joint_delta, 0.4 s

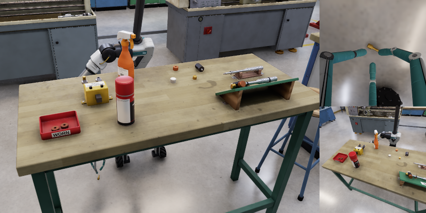R joints 26 52 -79 81 20 -32 -95, 298 -370 87, 0 0 -100, -95 32 0, 31, tips 0 -22 199, 18 11 199, -19 11 198. Torso joints 81. Base. Camera 1988 -496 1714, -79 29 -54, 32 95 3

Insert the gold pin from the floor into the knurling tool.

R530446481400546537457488t500508499i491495498m509495498 B500500500
